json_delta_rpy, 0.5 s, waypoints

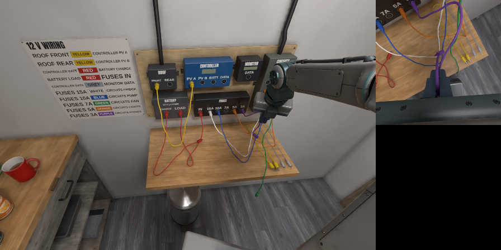R 547 16 1151, 30 -1 -95, -6 -100 0, 4. Base. Head 15 43. Camera 4 171 1577, 71 18 -68, 25 -97 0

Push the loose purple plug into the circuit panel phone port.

{"arm": {"position": {"x": 0.2, "y": -0.5, "z": -0.4}, "grip": 0.00}}
